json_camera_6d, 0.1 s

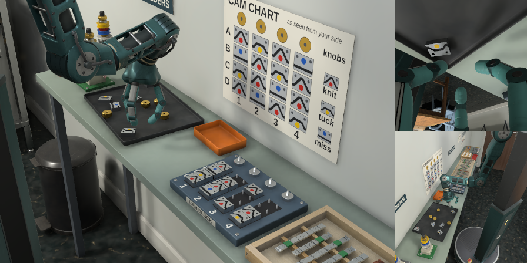R -153 -34 1386, -8 98 18, 71 18 -68, 47, tips 0 -32 152, 27 16 152, -27 16 152. Base. Camera 729, -1 -87 -50
{"arm": {"position": [-0.153, -0.034, 1.386], "rotation": [0.696, -0.080, 0.713, 0.714, 0.183, -0.676], "gripper": 0.047, "thumb": [0.000, -0.032, 0.152], "index": [0.027, 0.016, 0.152], "middle": [-0.027, 0.016, 0.152]}, "base": [0.000, 0.000, 0.000]}

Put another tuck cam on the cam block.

{"arm": {"position": [-0.176, -0.030, 1.404], "rotation": [0.620, -0.114, 0.776, 0.783, 0.145, -0.604], "gripper": 0.047, "thumb": [0.000, -0.032, 0.152], "index": [0.028, 0.016, 0.153], "middle": [-0.027, 0.016, 0.153]}, "base": [0.000, 0.000, 0.000]}
